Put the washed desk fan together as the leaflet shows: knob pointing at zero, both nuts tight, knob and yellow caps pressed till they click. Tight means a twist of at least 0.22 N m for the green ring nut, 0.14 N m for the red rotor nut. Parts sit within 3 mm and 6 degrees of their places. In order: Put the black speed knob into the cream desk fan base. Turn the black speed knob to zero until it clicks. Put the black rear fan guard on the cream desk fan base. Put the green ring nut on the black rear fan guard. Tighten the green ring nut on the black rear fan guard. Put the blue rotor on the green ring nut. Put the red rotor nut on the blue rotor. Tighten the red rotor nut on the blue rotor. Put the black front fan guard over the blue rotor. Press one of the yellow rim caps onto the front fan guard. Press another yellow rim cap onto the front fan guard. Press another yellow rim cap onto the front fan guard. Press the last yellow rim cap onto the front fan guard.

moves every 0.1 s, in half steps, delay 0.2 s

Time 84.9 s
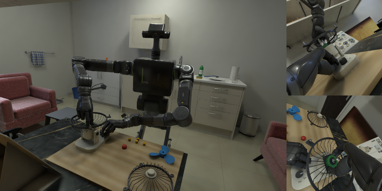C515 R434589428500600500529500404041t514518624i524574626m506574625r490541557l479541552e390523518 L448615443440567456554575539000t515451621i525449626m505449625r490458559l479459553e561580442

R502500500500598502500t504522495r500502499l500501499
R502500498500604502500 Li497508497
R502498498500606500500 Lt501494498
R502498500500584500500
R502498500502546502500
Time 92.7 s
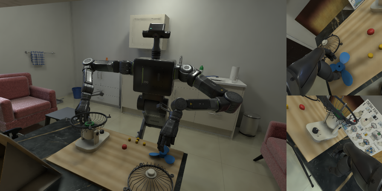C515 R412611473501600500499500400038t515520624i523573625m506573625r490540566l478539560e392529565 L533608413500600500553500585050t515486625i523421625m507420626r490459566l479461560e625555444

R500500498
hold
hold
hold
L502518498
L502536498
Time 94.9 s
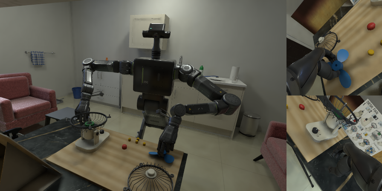C515 R412611473501600500499500400038t515520624i523573625m506573625r490540566l478539560e392529565 L532616412500600500553500585032t514479625i524430626m507433626r490459566l479461560e624559445

Lt500486497i500508499m499504498r500500497l500500497
Lt500485497i499507499m499505498l501500497
L500494500r500500497
L500486500t501487497m500505498r500500497l501499498
L500472498l500500498
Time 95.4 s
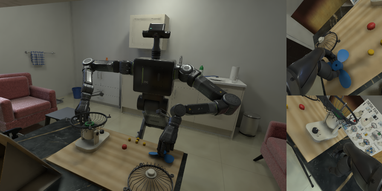C515 R412611473501600500499500400038t515520624i523573625m506573625r490540566l478539560e392529565 L532616412500600500553500585030t514477624i524431626m506434625r491459563l479461557e624559445

L498456498i499508498r499500497l500500498
L486438501500502500500t502488498r499500497l500500498
L470424504500504500500e478476469
L450416507500506500500r500499497l500499498
L435414510500508500500
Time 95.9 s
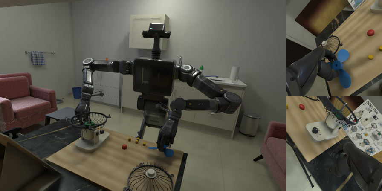C515 R412611473501600500499500400038t515520624i523573625m506573625r490540566l478539560e392529565 L530606412500600500554501584030t514478624i524431625m506434625r490460559l479460554e624556444

L423414513500510500500
L419416513500512500500r500499499l500499499
L419416513500512500500
L419414513502512500500e411462456
L419418513502512500500m500504499r500499499
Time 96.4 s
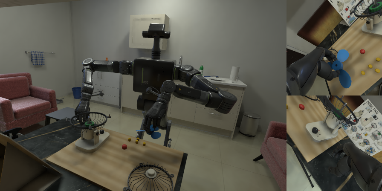C515 R412611473501600500499500400038t515520624i523573625m506573625r490540566l478539560e392529565 L512584415499600499560501580030t515478624i524432625m506434625r490458557l478459552e608552432

L419420513500510500500
L419436515500510500500
L419452513498512502500
L421472513500512502500
L421484513500510502500
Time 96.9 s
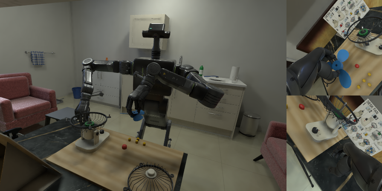C515 R412611473501600500499500400038t515520624i523573625m506573625r490540566l478539560e392529565 L491566419500600500568500573030t515478624i524432625m506434625r490457556l478458551e585542423

L421494513500510500500
L419498515498512500500e426488505
L419498515498512502500e428486507
L421496513500510502500
L423500513500510502500
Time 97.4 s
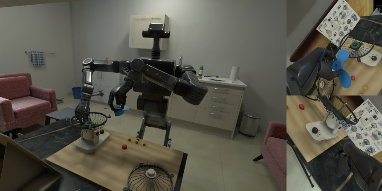C515 R412611473501600500499500400038t515520624i523573625m506573625r490540566l478539560e392529565 L470563422500600500575500566030t515478624i524432625m506434625r490457556l478458551e565539423

L421498513498512502500
L419504515498512502500
L421516515500510500500e433480524
L427522515500510500500e443466522
L435518512500510502500e451456519
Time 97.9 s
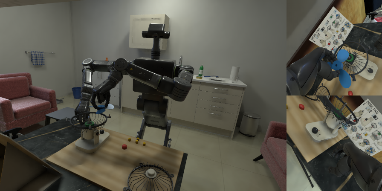C515 R412611472501600500499500400038t515520624i523573625m506573625r490540566l478539560e392529565 L449564426500600500581500558030t515478624i524432625m506434625r490457556l478458551e547537427

L450510509e461460517
L468502504500504502500e471472514
L484498503e483484509
hold
hold
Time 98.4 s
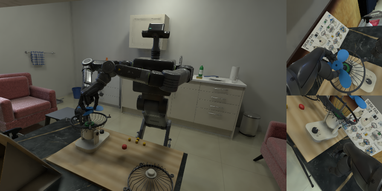C515 R412611473501600500499500400038t515520624i523573625m506573625r490540566l478539560e392529564 L435568428500600500585500553030t515478624i524432625m506434625r490457556l478458551e535528431

hold
hold
hold
L504496500
hold
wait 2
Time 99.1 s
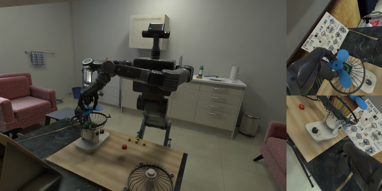C515 R412611473501600500499500400038t515520624i523573625m506573625r490540566l478539560e392529564 L435568428500600500585500553030t515478624i524432625m506434625r490457556l478458551e535527432

L502506500502502500500e500498500
L502514496504504500500e500498500
L502520494504506500500
L502520494506506500500t500488498i499509498e498502502
L502518496e498502502
L502510498e496500502
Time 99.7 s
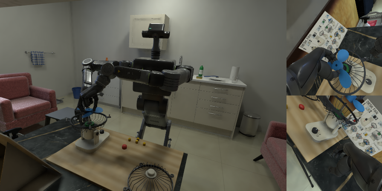C515 R412611472501600500499500400038t515520624i523573625m506573625r490540566l478539560e392529565 L434571428500600503586499550030t515478624i524432625m506434625r490457556l478458551e535527431

L502508502
L502506502
hold
Lt503487497i498508498
hold
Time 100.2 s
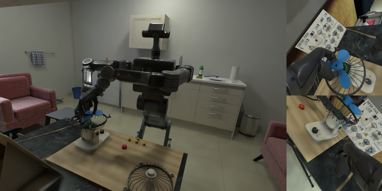C515 R412611473501600500499500400038t515520624i523573625m506573625r490540566l478539560e392528564 L434574427500600504587498550030t513478625i524432625m506434625r490457556l478458551e535528431

hold
L504508500
L504518502
L502528502
L502528502
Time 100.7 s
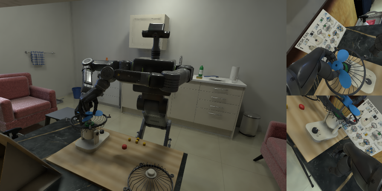C515 R412611473501600500499500400038t515520624i523573625m506573625r490540566l478539560e392528564 L434576427500600504587498550030t514478624i523432625m506434625r490457556l478458551e535529431

L502522500
L502514500
L502508500
hold
Lt501487498m500503499
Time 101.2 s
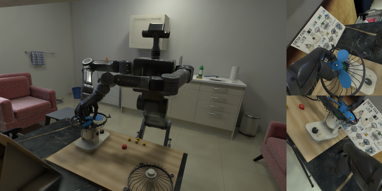C515 R412611473501600500499500400038t515520624i523573625m506573625r490540566l478539560e392529564 L434582427500600504587498550030t514478624i523432625m506434625r490457556l478458551e535532432

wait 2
Lt500494499i500504499m500501500
L502498500500498500500t500500499i500500501m500501500
Lt500501500i500499500m500499500
L502498502500496500500t500501500i500498500m500498500
L504494502t500502500i500498499m500497500
L504488502t500502500i500497500m500497500
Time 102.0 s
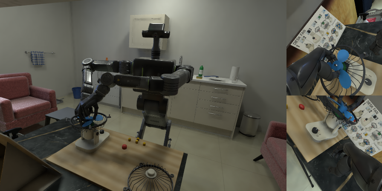C515 R412611473501600500499500400038t515520624i523573625m506573625r490540566l478539560e392529564 L434582427500600504586498550033t514480624i523431626m506434625r490457556l478458551e535533432

L502472500t501505500i500494500m500492500r500500503l500501501
L502462500t501502500r500501504l501502505
L502468502r500502507l500501504
Ll500501503
Lr500500503l500500502
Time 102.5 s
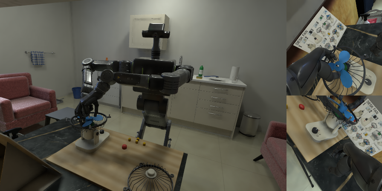C515 R412611473501600500499500400038t515520624i523573625m506573625r490540566l478539560e392528564 L434577427500600504586498552044t515484624i523425626m506426626r490458558l478460553e535530432

Lr500500502
Lr500500502l500500502
R502492500 L506488500t500495500i500506500m500505500r500501503l501501503
R504484500 L514472499e512480493
R504466500 L530468498t500495500i500506500m500505500
R502446502 L548480497498498500500t500496500i500506500m500506500
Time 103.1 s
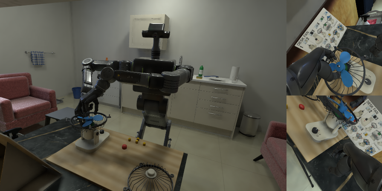C515 R412611472501600500499500400038t515520624i523573625m506573625r490540566l478539560e392529565 L435575427500600504586497552043t515482624i523425626m506425626r490460565l478461558e535529431

R502426500 L566492496t500496500i500506500m500505500
R502416500 L580498495t500496500i500506500m500506500
R502408500 L586498494500498500500t500496500i500506500m500506500
R504408500 L586498494500496500500t500495500i500506500m500506500e575496479
R510408495 L586498494t500495500i500506500m500506500e581494481
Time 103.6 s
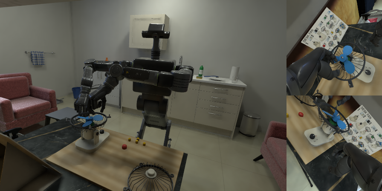C515 R412597472501600500499500400038t515520624i523573625m506573625r490540566l478539560e394529571 L447571426500600503585498552026t515475624i524435626m506434626r490460566l479461559e548527426

R521414487500498502500 L588498494500498500500t500495500i500506500m500506500
R538428475502496500500 L588502492500498500500t500495500i500506500m500506500
R556444462502494500500 L586498492t500495500i500506500m500506500
R567464452500492500500 L588500492500498498500t500495500i500506500m500506500
R575482447500492500500 L588498492498498498500t500495500
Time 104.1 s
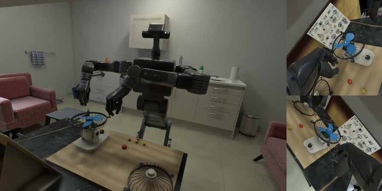C515 R416575470500600500500500400038t515520624i523573625m506573625r490540566l478539560e394529570 L469571425499600502584500555010t515468625i524444626m506443626r490460566l479461559e568527421

R577494447500492500500 L586500492t500495500e583496507
R577498449500492500500 L586504494500498500500t500495500e583496513
R575498449500492500500 L586514494500496500500t500495500
R575498449500492500500e497472396 L586530494t500496499i500502499m500502499r500500499
R577500449498492500500 L588550494500498498500t500494498i499503499m500503498r500499498l500499498
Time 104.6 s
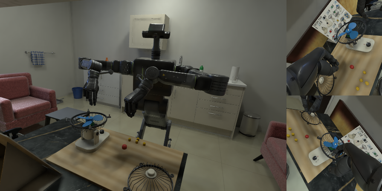C515 R434571457500600500507500400038t515520624i523573625m506573625r490540566l478539560e388523547 L491572423499600501583500556000t515461625i524450626m506449626r490460566l479461559e590527422

R577498449498492500500 L588568494500498498500t500492496i499504498m500505497r500500497l500500497
R579498449500492500500 L584574495498496500500t500497499i499502499m500502499r500500497
R577498449500492500500 L572568495t500497499r500500497l500500498
R577506449498492500500e534486400 L558554498r500500497l500499498
R575520449498492500500 L538534500r500499498
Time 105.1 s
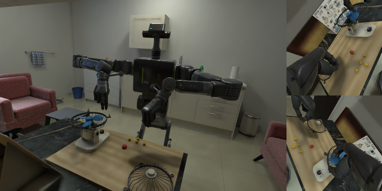C515 R453571444500600501514501401038t515520624i523573625m506573625r490540566l478539560e389518520 L512585421500600500581500558000t515459624i524450625m507450625r490460564l479461557e612534430

R575540449500492500500 L520518501
R573562449500492498500 L508508499
R567578454498492498500 L502500500
R558586462498494500500e546548431
R542590473498496500500e537550449
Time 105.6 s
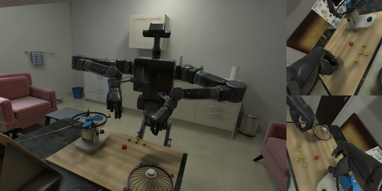C515 R472579430500600501521501402038t515520624i523573625m506573625r490540566l478539560e399519495 L521594420499600500581501559000t515459624i524450625m506450625r491459561l479460555e620537436

R523588484
R510584495
R502578502
R500562502
R498540502
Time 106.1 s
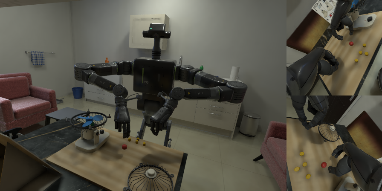C515 R482601423500600500525500403038t515520624i523573625m506573625r490540566l478539560e408533483 L522594420499600500581501559000t515459624i524450625m506450625r491459561l479460555e621538435

R498522502
hold
hold
hold
hold
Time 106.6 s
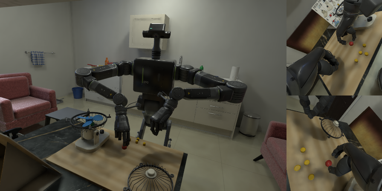C515 R482611423500600500525500403038t515520624i523573625m506573625r490540566l478539560e409540484 L521594420499600500581501559000t515459624i524450625m506450625r491459561l479460555e620538435

hold
R498498504 L496498502
hold
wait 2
R500516502e502504498
R498534504
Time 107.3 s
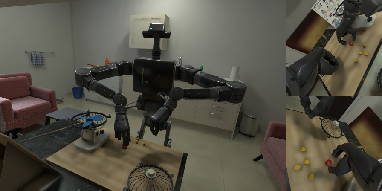C515 R482611424500600500525500403038t515520624i523573625m506573625r490540566l478539560e409540484 L521594420499600500581501559000t515459624i524450625m506450625r491459561l479460555e620538435

R500536504
R500526502
R500512502
hold
hold
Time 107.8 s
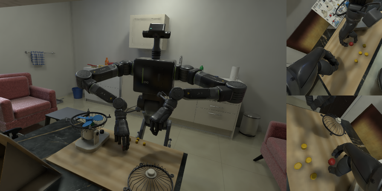C515 R482618424500600500525500403038t515520624i523573625m506573625r490540566l478539560e409543484 L521594420499600500581501559000t515459624i524450625m506450625r491459561l479460555e620538435

Rt500503500i500498500m500497500
Rt500505500i500496500m500495500
Rm500495500
Rt500504500i500496500m500495500
Rt500504500i500496500m500495500
Ri500496500m500495500
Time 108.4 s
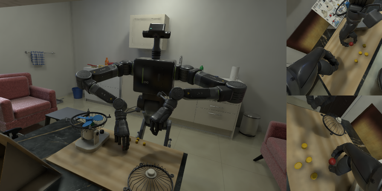C515 R482618424500600500525500403029t515525624i523569625m506568625r490540566l478539560e410544484 L521594420499600500581501559000t515459624i524450625m506450625r491459561l479460555e620538435

Rt500504500i500496500m500495500
Rt500499500i500496500m500500499
Ri500496500m500500499
Rt500503499i501500500m500497499
Rt500510498i500499499m500495499r500500499l501500499
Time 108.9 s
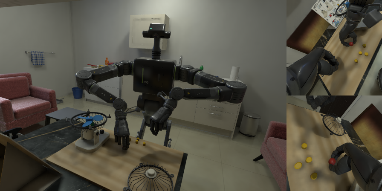C515 R482618424500600500525500403023t515526625i523564625m506564625r490540566l478539560e410544484 L521594420499600500581501559000t515459624i524450625m506450625r491459561l479460555e620538435

Rt501511498m500495499r500500497l501500497
R500496502t500508499m500496499
R502486502t500508498i499497499m500495498r500500497l501500497
R502470502500498500500t500509498i499496499m500494498r500500497l501500498
R500442502500492500500t500510497m499493497l500500498
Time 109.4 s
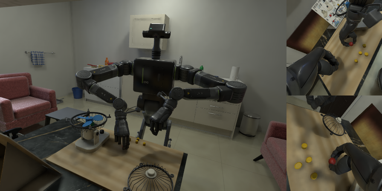C515 R482618424500600500525500403021t516528624i524564625m506563626r490540563l479539557e410544484 L521594420499600500581501559000t515459624i524450625m506450625r491459561l479460555e620538435

R494420500500486500500i499496499r500500497l500500498e482438505 L498498504
R478404503500470500500l500500498e471414520 L487500511
R462398504502456500500t500511497i500495499r500501497l500501498 L473502520
R454402505502448500500t500512497i500495499m500493497l500501498 L454504531e452510475
R450408505500446500500t500513497i499494499m500492497r500501498l500501498 L438508540e434514468
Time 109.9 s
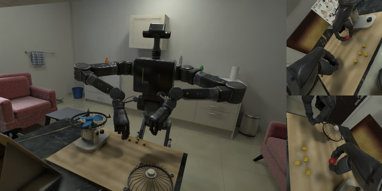C515 R479601424500600500539500408020t516529624i523564625m506563625r490540559l479540554e406532485 L519594421499600500581501559000t515459624i524450625m506450625r491459561l479460555e619538435

R450412503500446500500t500514496r500501498 L429510547
R450410503500446498500l500501499e475496542 L425512551
R450410503500442498500r499501499l500501499 L419510553
R444418508502438500500 L413512556e392528479
R438424506500434500500 L408512560e383526488
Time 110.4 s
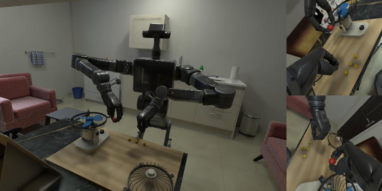C515 R467578425500600500576500435019t516529624i523564625m506563625r490541556l478541551e399516497 L503597432499600500581500559000t515459624i524450625m506450625r491459561l479460555e603543427

R434448508502432498500 L406514564e379528496
R430476509502432500500 L408514564e380530504
R428490507502432500500 L406514562e381526514
R428502507502432500500 L408512560e385524522
R430518507502436500500 L412512560e392520529
